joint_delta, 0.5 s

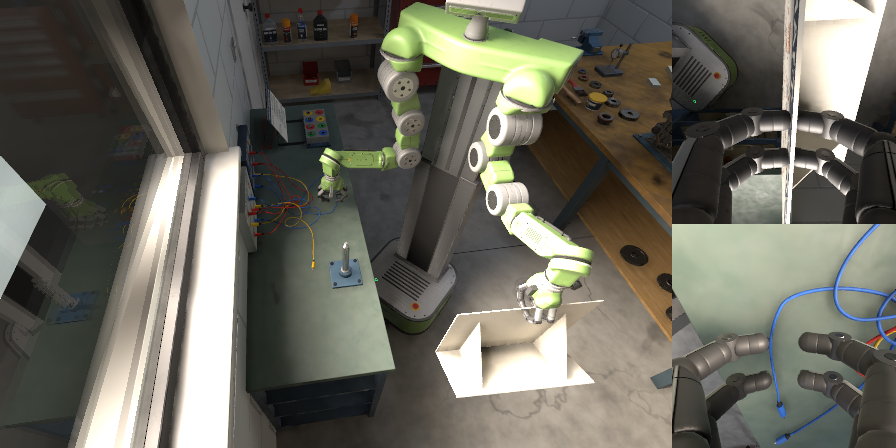R joints 39 -21 3 119 129 127 145, 238 -356 57, -8 -7 -99, 63 -77 0, 23, tips 19 -19 130, 18 20 131, -18 19 131, -18 -19 131. L joints 46 -19 89 45 114 155 -66, 366 493 280, 0 1 -100, 70 72 1, 0, tips 18 13 129, 18 -2 128, -18 -2 129, -18 13 129. Torso joints 807. Base. Camera 1071 376 1250, -48 -41 -78, -64 77 -1

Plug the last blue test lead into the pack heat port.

R810491544509510542173499t500499501i500500500m500500500 L500498501503500500500500t500490493i500516486m500517486r500482487 B500500500
